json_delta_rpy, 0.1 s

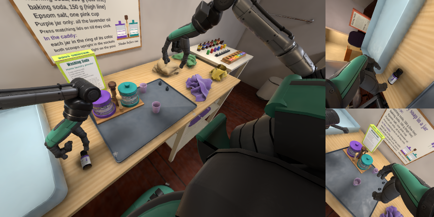R 398 -391 292, 0 0 -100, 97 26 0, 48, tips 15 15 124, 24 78 126, 6 78 125, -10 40 66, -22 39 59. L 405 38 88, -37 9 -92, -23 -97 0, 30, tips 15 -15 124, 15 -77 125, 6 -44 74, -10 -40 66, -22 -39 60. Base. Head -42 42. Camera 116 -56 493, 46 -50 -73, -66 -74 8

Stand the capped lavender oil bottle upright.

{"left": {"grip": 0.32}}
